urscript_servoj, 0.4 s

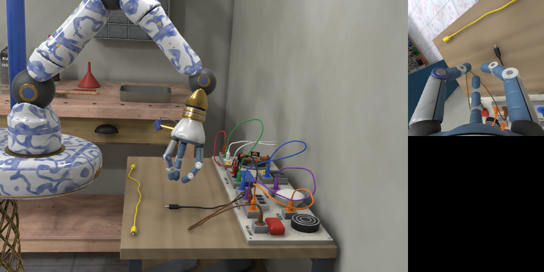R joints -11 32 -11 106 -16 53 -35, 473 -61 108, -16 -32 -94, 66 67 -34, 22, tips 0 -19 147, 16 10 146, -16 10 146. Torso joints 530. Base. Camera 665 -1264 562, -10 96 -27, 99 13 6
servoj([-0.1874, 0.5595, -0.1861, 1.8485, -0.2740, 0.9310, -0.6090])
rq_move(216)
set_thumb([0.000, -0.019, 0.147])
set_index([0.016, 0.010, 0.146])
set_middle([-0.016, 0.010, 0.146])
set_torso([0.530])
set_base([0.000, 0.000, 0.0000])

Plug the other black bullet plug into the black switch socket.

servoj([-0.2043, 0.6421, -0.2084, 1.8012, -0.1668, 0.9279, -0.3853])
rq_move(215)
set_middle([-0.017, 0.010, 0.146])
set_base([0.000, 0.000, -0.0003])
